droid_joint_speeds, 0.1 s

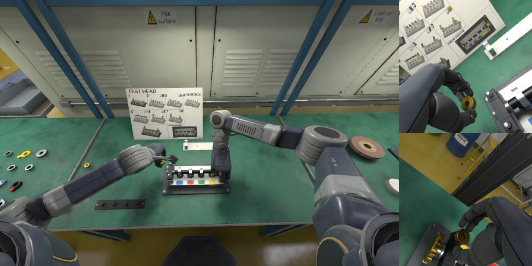R joints 22 73 -96 71 104 -102 -128, 396 -105 124, 0 0 -100, -100 -1 0, 32, tips 15 24 125, 24 70 126, 6 71 125, -10 40 66, -22 39 60. L joints 61 56 -102 117 23 -76 58, 443 161 141, 0 1 -100, -100 4 0, 19, tips 15 -31 124, 24 -65 125, 6 -65 125, -11 -43 56, -22 -42 51. Torso joints 653. Base. Camera 112 -1 711, 66 -1 -75, -2 -100 0

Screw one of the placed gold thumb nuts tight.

[0.00, 0.00, 0.00, 0.01, 0.00, 0.00, 0.00, 0.67, 0.000, 0.000, 0.000, 0.000, 0.000, 0.000, 0.000, 0.000, 0.000, 0.000, 0.000, 0.000, 0.000, 0.000, 0.000, -0.33, 0.00, 0.09, -0.16, 0.08, 0.08, -0.17, 0.96, 0.000, 0.000, 0.000, 0.000, 0.000, 0.000, 0.000, 0.000, 0.000, 0.000, 0.000, 0.000, 0.000, 0.000, 0.000, 0.002, 0.000, 0.000, 0.00]
